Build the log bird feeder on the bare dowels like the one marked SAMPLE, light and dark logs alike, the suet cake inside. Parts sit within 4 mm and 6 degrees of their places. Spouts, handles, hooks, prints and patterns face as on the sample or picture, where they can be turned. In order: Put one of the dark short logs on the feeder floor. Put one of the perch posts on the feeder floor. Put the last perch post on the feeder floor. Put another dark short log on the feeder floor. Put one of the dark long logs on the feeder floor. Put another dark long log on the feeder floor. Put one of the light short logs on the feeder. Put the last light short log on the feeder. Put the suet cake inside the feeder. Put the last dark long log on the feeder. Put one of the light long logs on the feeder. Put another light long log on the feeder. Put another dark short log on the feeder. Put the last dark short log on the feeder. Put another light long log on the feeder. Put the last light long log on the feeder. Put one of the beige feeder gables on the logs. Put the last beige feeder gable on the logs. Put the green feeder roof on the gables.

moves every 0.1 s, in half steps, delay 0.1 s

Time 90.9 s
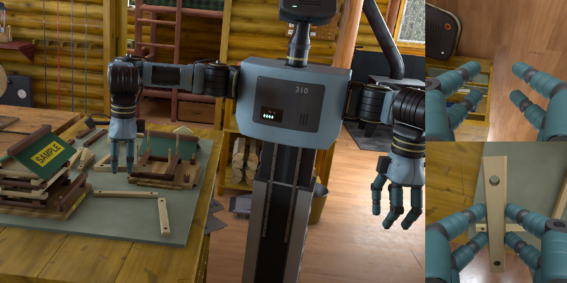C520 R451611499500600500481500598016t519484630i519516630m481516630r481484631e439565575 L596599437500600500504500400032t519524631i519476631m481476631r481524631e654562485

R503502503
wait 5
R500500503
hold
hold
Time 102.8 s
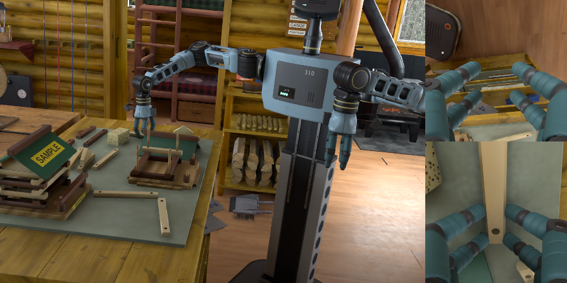C520 R439651677508600498531500595016t519483629i519515629m481515629r481485629e492567721 L587599508500600500478500403032t519524631i519476631m481476631r481524631e655562539

R509422482
R518404456500498500500e504502507
R525398430500496500500
R533402405500494500500
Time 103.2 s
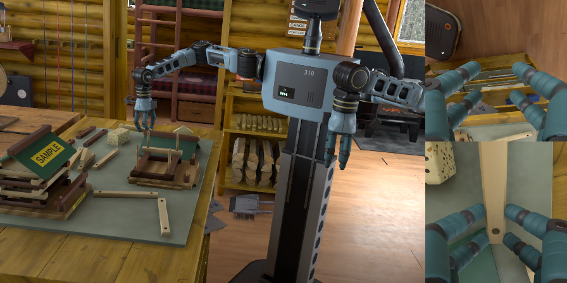C520 R440639673508600497530500595016t519483629i519515629m481515629r481485629e493567722 L587599509500600500478500403032t519524631i519476631m481476631r481524631e655562539

R538412389500494500500
R542424378500492500500
R545432372500492500500
R547442368499492498500
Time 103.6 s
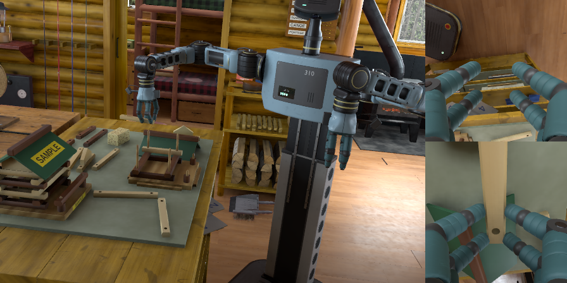C520 R446625653508600498526500596016t519483629i519515629m481515629r481485629e488567716 L587599508500600500478500403032t519524631i519476631m481476631r481524631e655562539

R547448365499492498500
R547452365499492498500
R548456363500490500500
R549462361500490500500
